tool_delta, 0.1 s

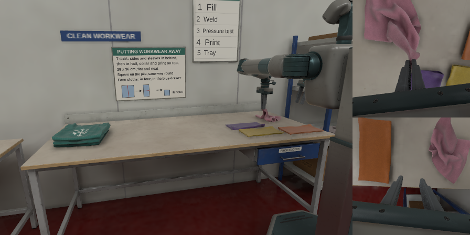R 952 308 1652, -22 97 3, -12 -5 99, 46. L 702 363 1719, 0 100 0, 43 0 -90, 4. Base. Camera 1285, 0 24 97, 100 2 0

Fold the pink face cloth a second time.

R511496500497513504500 L498498441500500500501 B500500500
